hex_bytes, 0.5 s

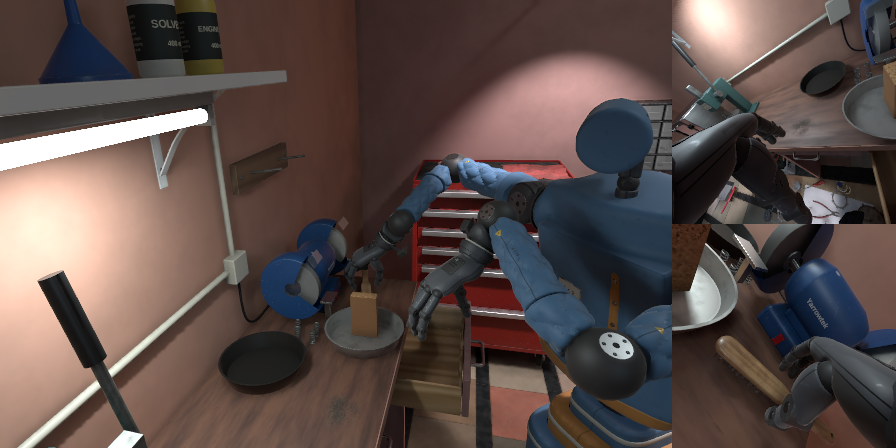R 56 615 1181, 1 98 19, -100 0 2, 54, tips 17 12 124, 27 83 125, 6 83 124, -13 40 66. L 180 474 742, 0 100 0, 95 0 32, 96, tips 17 13 122, 29 -106 123, 6 -107 125, -18 -107 121. Camera 790, -2 34 94, 100 5 0

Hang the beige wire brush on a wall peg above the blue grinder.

8138078718008008008138028067FF7FB7DF8008007DB8008017FF814800800800800800800000800800800800800800800800800800800800
